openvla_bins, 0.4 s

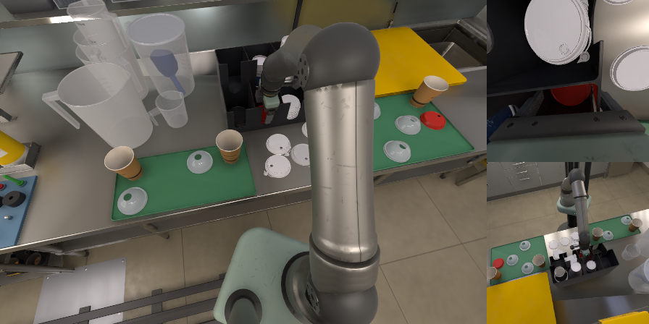R 86 -211 819, -4 31 95, 20 94 -29, 98. Base. Head 20 60. Camera 672, 0 -50 -87

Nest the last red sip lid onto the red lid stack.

129 126 121 128 128 128 227 128 128 128 128 128
